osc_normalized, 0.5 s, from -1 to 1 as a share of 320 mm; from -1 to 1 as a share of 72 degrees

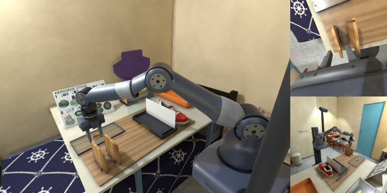R 540 439 983, 0 -1 -100, 9 -100 1, 44. Base. Camera -127 584 1480, 75 -51 -41, -58 -81 -4

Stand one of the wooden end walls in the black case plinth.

[0.004, 0.011, -0.010, 0.000, 0.000, 0.000, 0.20, 0.000, 0.000, 0.000]
